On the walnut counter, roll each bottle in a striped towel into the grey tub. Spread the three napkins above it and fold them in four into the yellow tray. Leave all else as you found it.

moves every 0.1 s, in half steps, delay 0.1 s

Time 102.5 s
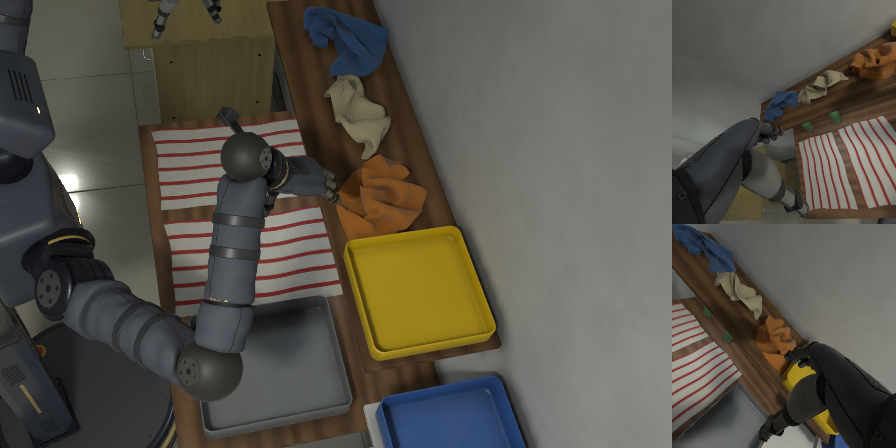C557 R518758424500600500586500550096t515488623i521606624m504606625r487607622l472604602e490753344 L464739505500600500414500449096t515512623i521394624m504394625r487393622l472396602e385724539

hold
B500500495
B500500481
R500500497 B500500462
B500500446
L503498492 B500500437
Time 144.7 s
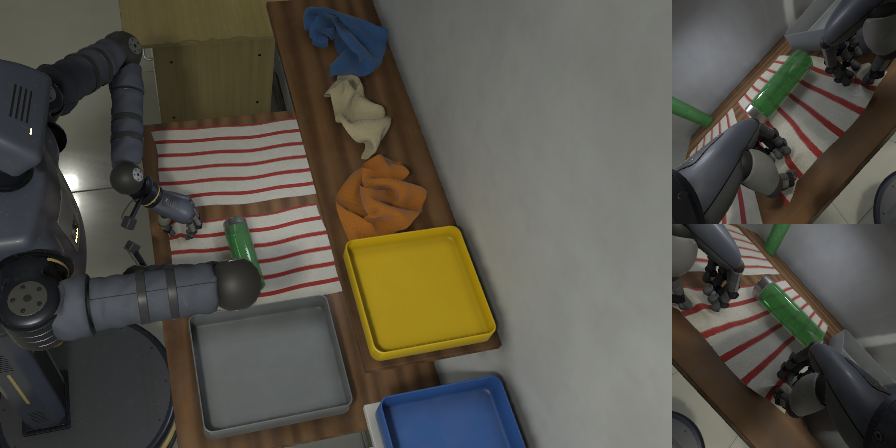C557 R467887439503600502587496548016t515535623i521565626m504566626r487562622l472565609e495787396 L455887481501600500400501502016t515468623i521438624m504435625r487438622l473436609e417816559

Rt500492502r500503500 Lt501493498m500502500r500501500l499502500
Rt500494502i500498500m500498500r500499500l500499500 L499506502m500501500r500502500
Rt500499500i500497499r500494500l500494500 L499508502t500499500i500503500m500502500l500502500
Rt501505499i500495499m500498499 Lt500500501i500502500r500502500l500502500
Rt501504499l500495500 L497510500t500501501m500501501l500502500
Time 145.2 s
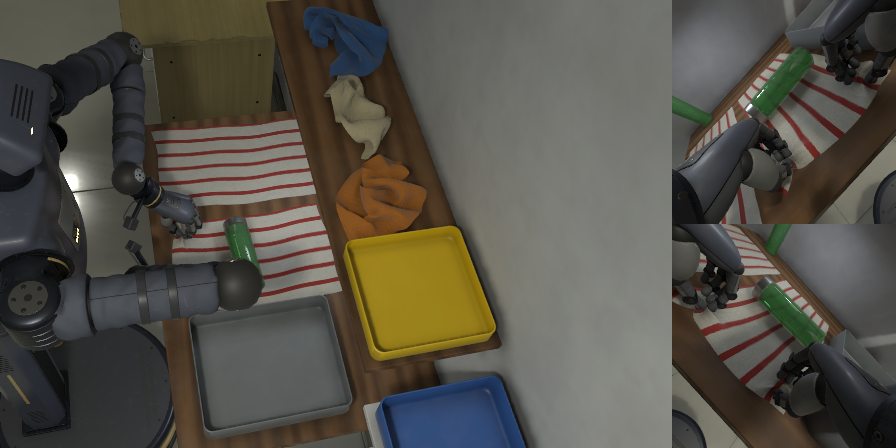C557 R467887438503600502587497548014t515535623i521563625m504564625r487562622l472564609e496786396 L456888481502600500400502502001t516457620i521443623m504439623r487441622l472438610e417816559

Rt500502500 Lt499504502i500500501m500500501r500502500l500502500
Rt500499500i499500500r500499500 L496510502t499505502i500499501l500502500
R500508500t500499500 Lr500502500
Rt500504499i500497499m500498500 Lt500502501i500500501m500500501l500502500
R501506498t501510497i500495498m500497499 Lt500501501
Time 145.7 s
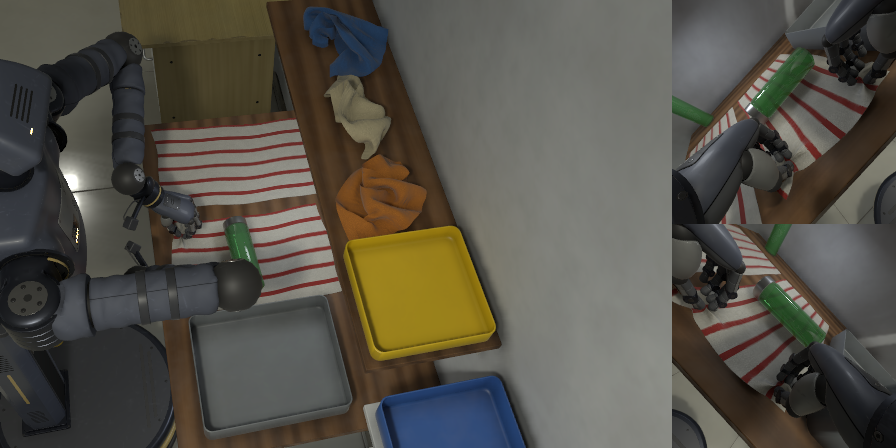C557 R467888438503600502587496548008t515538622i520560625m504563624r487559622l472560609e495787396 L456888481502600500400502502004t516461622i521443624m504440624r487444622l472441610e417816559

Rt502514495i500492497m500496498 Lt501494498i500503499m500502500
R501506498i500493498m500496499r500499500 Lt501487495i500507498m500504499r500501500l500501500
R501506498t501509497l501499500 Lt501487495i500508498m500504499
hold
R500508500t501510496i500493498r500499500l500498500 L496510502t501489495m500503499r500502500l500501500
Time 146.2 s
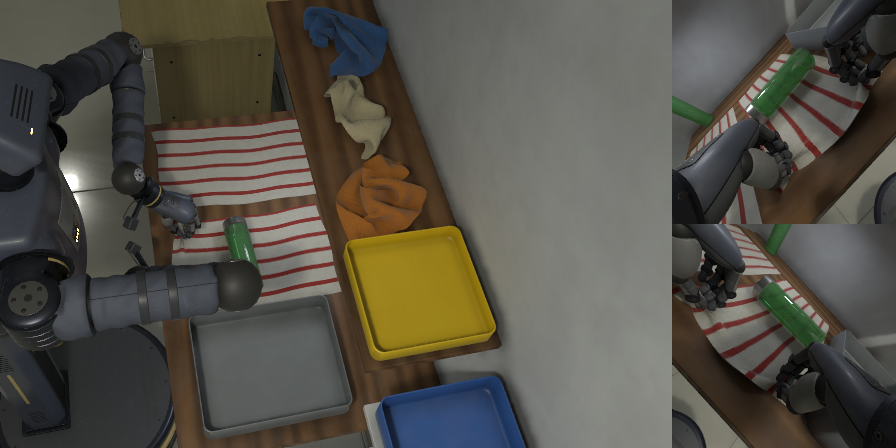C557 R467888438503600502587496548000t516544621i521558624m504559624r488558622l473560609e496787396 L456887481503600500400503502000t516456621i521444624m504444623r487445622l473443610e417816559

R500508500t501510496m500497499r500498500 Lt501488495i499509497l500502500
hold
Lr500501499
R500506500t501511496i499492498 Li500510497m500502500
Lr500501500
R500508500m500497499r500499500l500499500 Lt502488495m501503499l500501500
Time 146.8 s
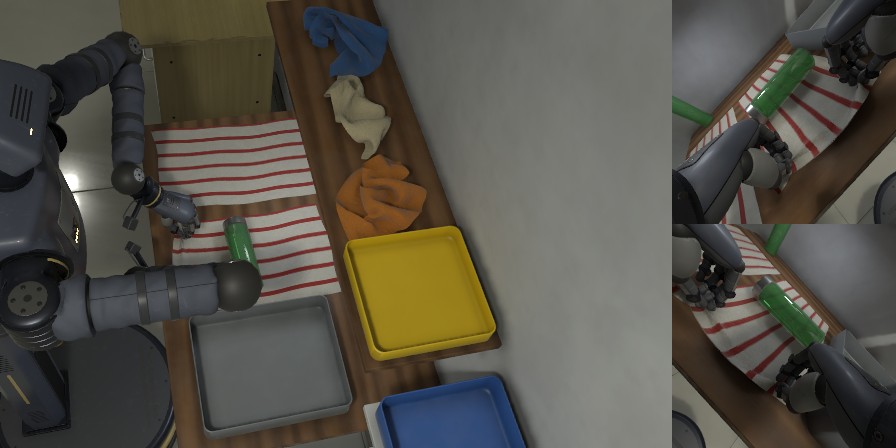C557 R467888438503600502587496548000t516544621i521557624m504559624r488556622l472558609e496787396 L456887481502600500400502502000t515456621i520444625m504445623r487447621l473445610e417816559

Rt501512495i500491497m500496499 Lr500501500
Lt502487495i499510496
R501506498r500499499l500499500
hold
Rr500499500
Lm500503499r500501500l500501500
hold
Rt501513495 Li500511496
R500504500 L499508502
R503500500e505504484 L502504501
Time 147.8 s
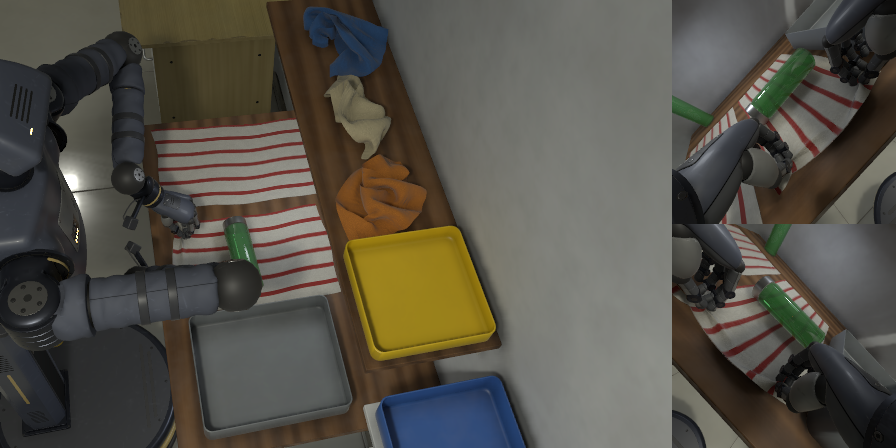C557 R467888438503600502587496548000t516544622i521558625m504558624r487555622l472557609e496787396 L456887481502600500400502502000t516456622i521444625m504445624r487449621l473447610e417816559

R509490502498502503500i500490497m501496499r500499500l501499500e507502468 L508496503
R512480504498502503500e509496457 L515486503
R516472505498500503500t501513494e506492455 L520474503500500503500m500503499
R519468504498500503500i499489496m500496498r500499500l500499500e507488450 L522468504t501487494
R522468507498500503500e504486451 L524466505500500503500e504484501
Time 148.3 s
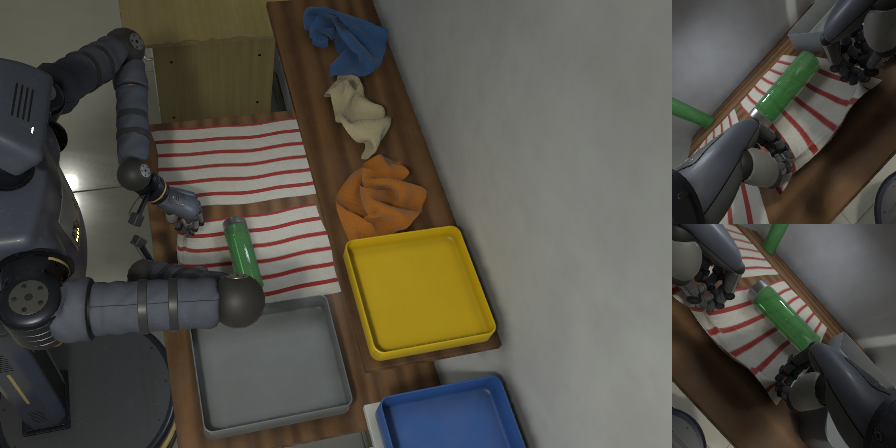C557 R471882439501600500588500548000t516544622i522557625m504557624r487554622l473555609e497786386 L460883482500600500400500502000t516456622i522444625m504446624r487449621l473447609e419812560

R524468508498500503500e503478462 L525468506501500506500e512476504
R525468506498500503500m500496499e501476466 L525468506e516472502
R525468506499500504500e500482460 L528468506499500504500e515468503
R527472507499500504500t501514494e499484464 L526472505499500504500
R528474506498500503500 L528472506501500506500
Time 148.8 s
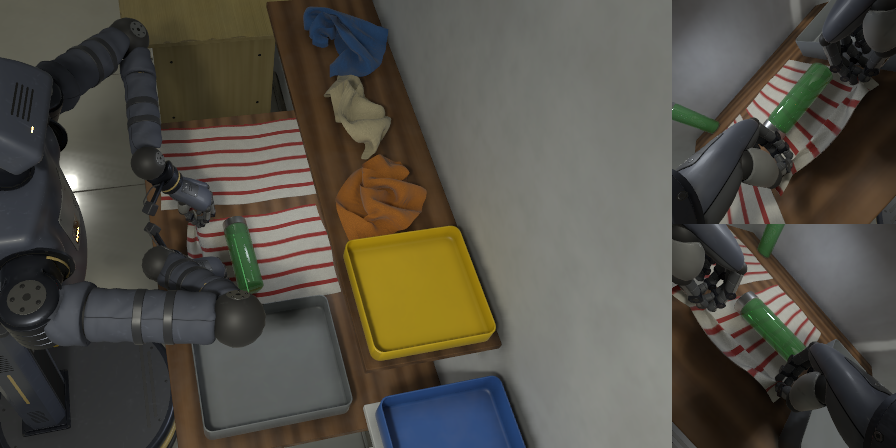C557 R477874441497600498588504548000t516544622i522557625m504557625r487553622l473555609e497781376 L467874484496600500400496502000t516456622i522445625m504446624r487449621l473447609e422805560

R530474507496500505500m500496498 L530474507
R533474509498500506500 L533476509499500504500
R534478511498500506500 L534478508501500506500
R534480508498500503500 L534478508501500506500
R531480505498500503500 L531480505499500504500
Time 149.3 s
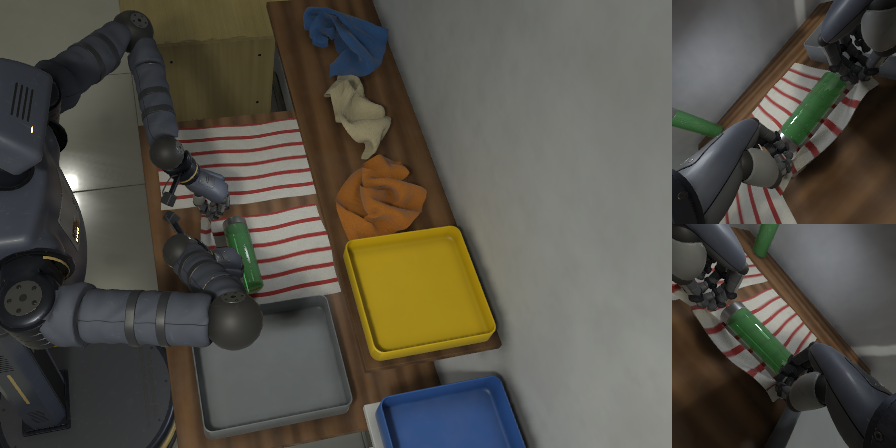C557 R486868443493600496587509548000t516544622i522557625m504557625r487553622l473555609e496772372 L475868486491600501400491502000t516456622i522445625m504446624r487449621l473447609e425800560

R528482506498500503500 L526482505499500504500
R518486506 L521486505
R512492504499500502500 L512492504
L506496502
R503498500
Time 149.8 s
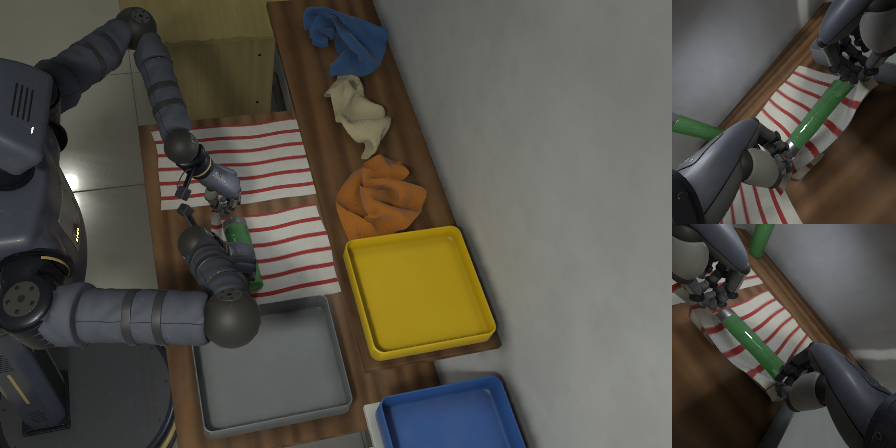C557 R490864444490599494587511548000t516545622i522557625m504557625r487553622l473555609e495769372 L480865487489599500401489502000t516456622i522445625m504446624r487449621l473447609e426797560

L500500500
hold
hold
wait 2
R503500500 L503500500500500503500
R506500502499500502500 L506498502
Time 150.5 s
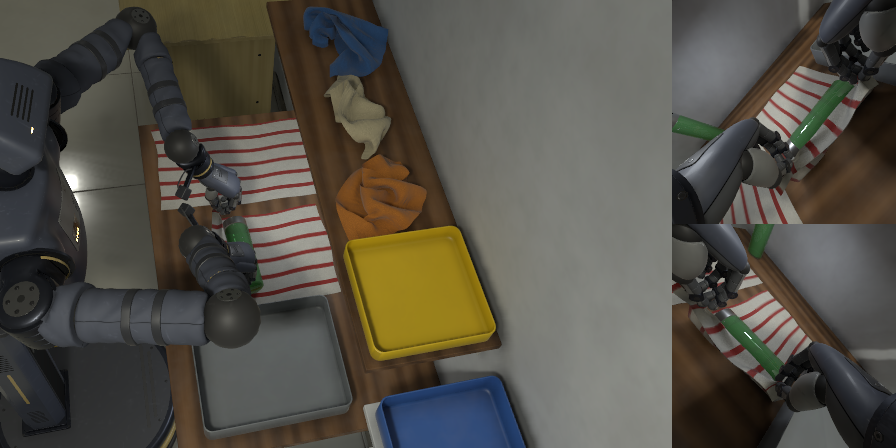C557 R490864444490599494587511548000t516545622i522557625m504557625r487553622l473555609e495768371 L480865487489599500401489502000t516456622i522445625m504446624r487449621l473447609e426797560

R513498502 L515496503500500503500e510486497
R519494504499500504500 L521494505500500503500
R525494506499500504500 L526492505499500504500
R530494507498500503500 L528492506501500506500
R528494506496500505500 L530492507501500506500
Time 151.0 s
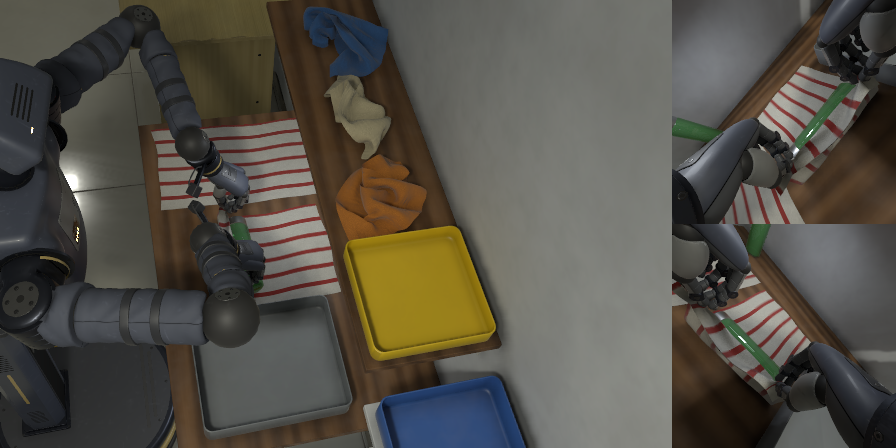C557 R496863445487599493587515547000t516545622i522557625m504557625r487553622l473555609e495767371 L485863488485599500401485502000t516456622i522445625m504446624r487449621l473447609e430794558

R528496509498500506500 L530494507501500506500
R528500509499500504500e502508501 L530500507501500506500
R530504507498500503500e505520494 L530504507501500506500
R529508504496500505500e504520498 L528508506499500504500
R528512506496500505500 L529512504498500506500
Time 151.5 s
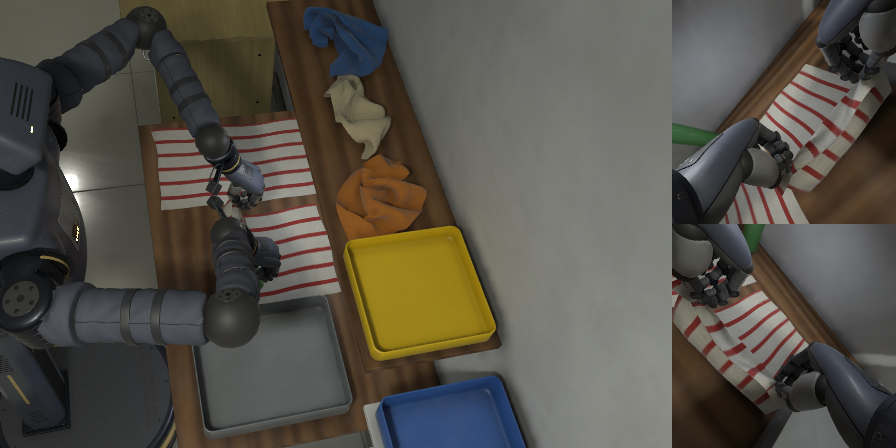C557 R503863447483598491586519547000t516545622i522557625m504557625r487553622l473555609e495768371 L492863490480598501402480502000t516456622i522445625m504446624r487449621l473447609e433793556

R527514507498500506500 L528514506500500507500
R527514507498500506500 L527514507501500506500
R525516506496500505500 L525516506501500506500
R524518505496500505500 L524518505501500506500
R522522507496500505500 L521522505501500506500
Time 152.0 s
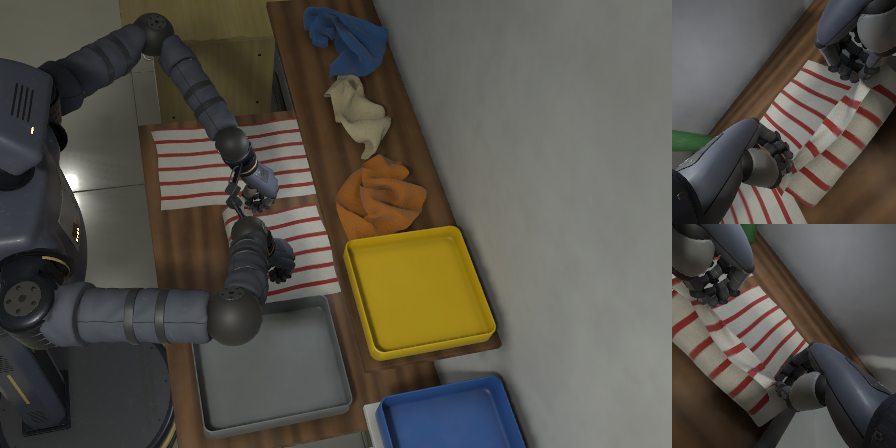C557 R510868449477597487585526546000t516545622i522557625m504557625r487553622l473555609e496772374 L500868492474596501404474502000t516456622i522445625m504446624r487449621l473447609e438795553

R522522507498500506500 L521524505501500506500
R521522505498500506500 L521524505501500506500
R519524504498500503500 L521522505499500504500
R518524503498500503500 L518524503499500504500e515504486
R515526503498500503500 L516526505499500504500
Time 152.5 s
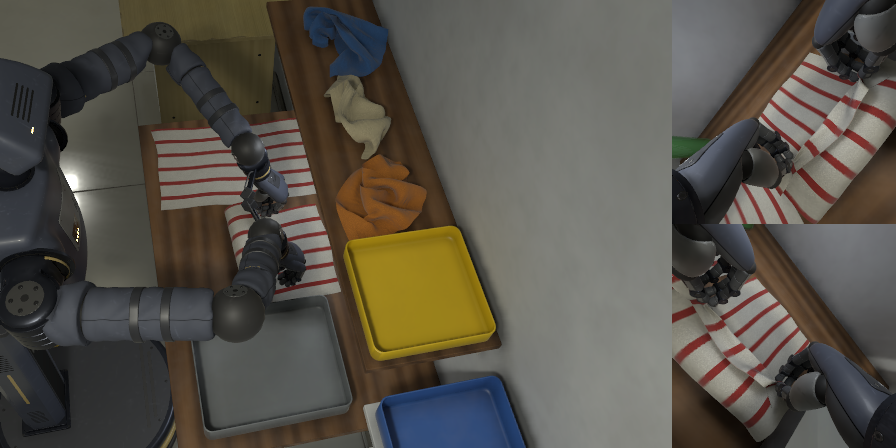C557 R515874450473595485583531546000t516545622i522557625m504557625r487553622l473555609e497777378 L505874493469595501405469502000t516456622i522445625m504446624r487449621l473447609e442797549

R516526505498500503500 L515526503500500503500
R515528503 L513528502500500503500
R513524502499500502500 L512524504
R510520503 L510520503500500503500
R508514503 L506514502
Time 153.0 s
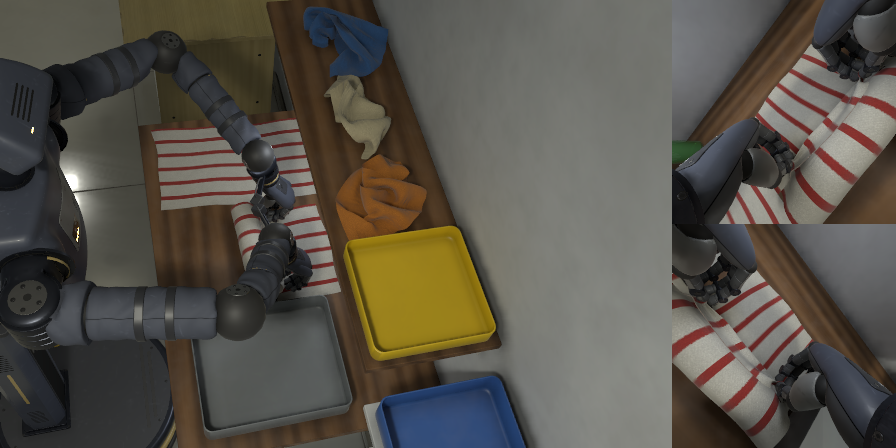C557 R519881451471594484583534545000t516545622i522557625m504557624r487553622l473555609e497783381 L508881494466594501406466502000t516456622i522445625m504446624r487449621l473447609e445801546

R504510501500500500500 L504508501
hold
hold
L500500500
hold
hold
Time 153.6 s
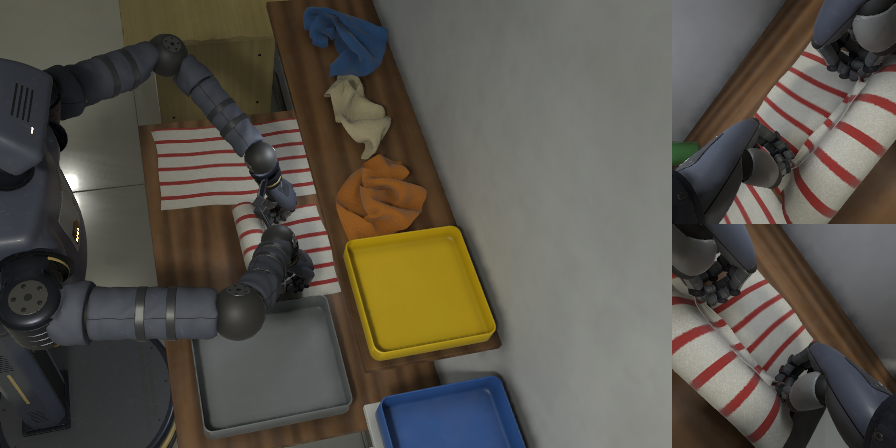C557 R520882451471594484583534545000t516545622i522557625m504557624r487553622l473555609e497784382 L509882494465594501406465502000t516456622i522445625m504446624r487449621l473447609e445801545

R500502500499500502500 L500504500
R502506501 L503508500
R502512501 L504512501
R503514502 L504514501
R504514501 L503512502
R502510501 L502510501
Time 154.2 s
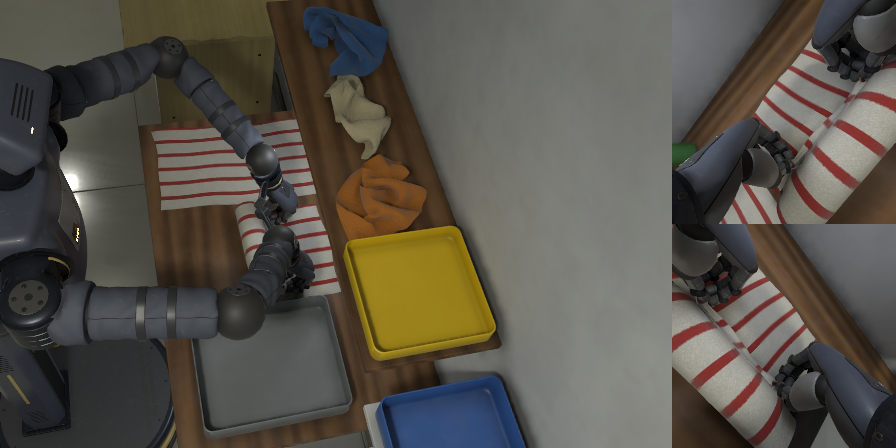C557 R520884452470594483582534545000t516545622i522557625m504557624r487553622l473555609e497787383 L510885494465594501406465502000t516456622i522445625m504446624r487449621l473447609e446803544

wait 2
R500500500
hold
Lt502487495
R500500500t501508497i499492497m501498499r500501500l500501500 L502500501t501492497i499507497m500501499r500498500l499498500
R502500501t500496501i499499499m500502500r500506500l500506500 L503500500t500503501i499500500m500497501r500493500l500495500
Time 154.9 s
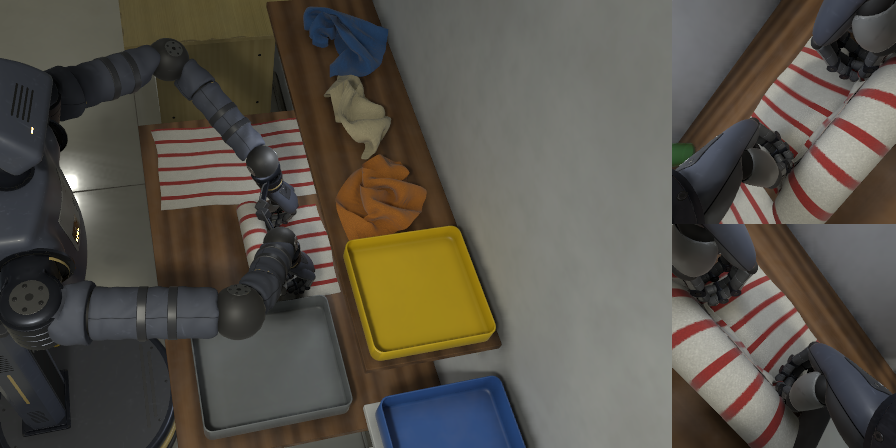C557 R521885452470594483582534545000t516545622i522557625m504557624r487553622l473555609e497787383 L510886494465594501406465502000t516456622i522445625m504446624r487449621l473447609e446803544

R504500501t499488502i500504500m500505500r500508500 L506498499t500511502i499495500m500493501r500492500l500493500
R506500502t499487503m500505501r500507500l500507500 L506498499t500512503i500494501r500492500
R506500502t500485502i500507501m500506501r500507500l500507500 L507498500t500512502i500492501m500493501r500492500l500491500
R505500504t500493501l500506500 L507500500t500506500i500496500m500497500r500495500l500494500
R508500503t500495500i500505500m500504500r500505500l500505500 L507500500t500506500i500495500m500495500r500495500l500493500
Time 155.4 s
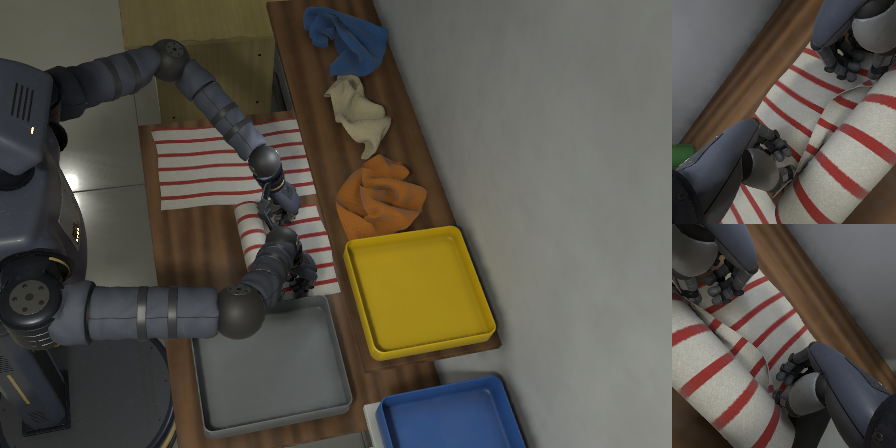C557 R522885452470594483582534545015t515532624i521562625m504562625r487562622l473564609e497788384 L512885494465594501406465502014t515467625i521438626m504438625r487438621l473438610e447803543

R510500503l500503500e500514497 L510498500t500503500i500498500m500498500r500498500l500497500
R515498503t500498500m500503500r500503500l500503500e500516497 L516498502t500503500i500497500m500497500r500497500l500497500
R519498504i500501500e498514499 L521496505
R521490505502500497500m500501500e500508497 L521488505500500497500
R516480505504500495500e501504488 L516478505499500492500
